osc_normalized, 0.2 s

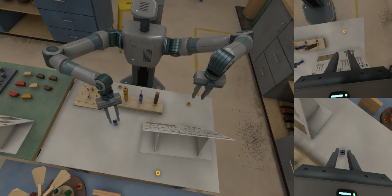R 650 -77 888, 34 19 -92, 50 -87 0, 36. L 524 359 1085, 0 0 -100, -1 100 0, 36. Base. Camera 998 111 1756, -52 -2 -85, -15 99 7

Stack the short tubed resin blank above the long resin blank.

[0.001, 0.005, -0.084, 0.000, 0.000, 0.000, 0.43, 0.000, 0.000, 0.000, 0.000, 0.000, 0.000, 0.43, 0.000, 0.000, 0.000]
